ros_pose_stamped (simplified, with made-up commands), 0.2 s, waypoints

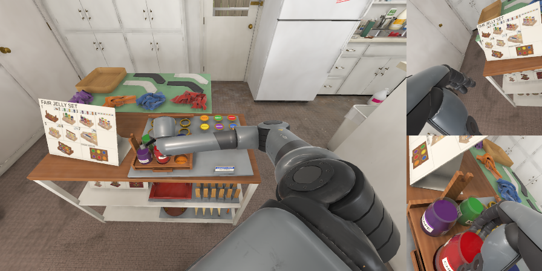R 610 -141 136, -1 -2 -100, 100 2 -1, 52, tips 17 11 124, 27 80 125, 6 79 124, -14 42 57. L 417 421 444, 0 0 -100, -100 0 0, 96, tips 17 13 122, 29 -106 123, 6 -107 125, -18 -107 121. Base. Head -35 46. Camera 117 -46 692, 57 -40 -72, -57 -82 0
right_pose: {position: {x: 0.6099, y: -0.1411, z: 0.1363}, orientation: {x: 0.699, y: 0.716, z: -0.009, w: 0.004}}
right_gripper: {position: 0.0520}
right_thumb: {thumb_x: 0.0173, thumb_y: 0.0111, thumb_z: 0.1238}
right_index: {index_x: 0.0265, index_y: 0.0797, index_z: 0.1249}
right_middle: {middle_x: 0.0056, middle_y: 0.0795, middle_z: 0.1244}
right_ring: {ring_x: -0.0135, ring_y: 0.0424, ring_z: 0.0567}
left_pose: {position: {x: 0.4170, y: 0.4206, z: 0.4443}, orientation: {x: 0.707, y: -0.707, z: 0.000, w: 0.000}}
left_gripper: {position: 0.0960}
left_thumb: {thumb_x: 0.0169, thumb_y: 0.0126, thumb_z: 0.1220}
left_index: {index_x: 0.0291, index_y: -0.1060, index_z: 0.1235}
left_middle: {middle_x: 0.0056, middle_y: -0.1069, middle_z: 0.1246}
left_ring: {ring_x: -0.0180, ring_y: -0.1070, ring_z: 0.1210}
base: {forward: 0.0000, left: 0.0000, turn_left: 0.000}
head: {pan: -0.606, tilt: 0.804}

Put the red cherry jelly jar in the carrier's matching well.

right_pose: {position: {x: 0.6093, y: -0.1405, z: 0.1201}, orientation: {x: 0.699, y: 0.716, z: -0.008, w: 0.006}}
right_gripper: {position: 0.0371}
right_thumb: {thumb_x: 0.0193, thumb_y: 0.0332, thumb_z: 0.1207}
right_index: {index_x: 0.0256, index_y: 0.0681, index_z: 0.1235}
right_middle: {middle_x: 0.0056, middle_y: 0.0681, middle_z: 0.1215}
right_ring: {ring_x: -0.0133, ring_y: 0.0416, ring_z: 0.0572}
left_pose: {position: {x: 0.4162, y: 0.4209, z: 0.4444}, orientation: {x: 0.707, y: -0.707, z: 0.000, w: 0.000}}
head: {pan: -0.605, tilt: 0.803}
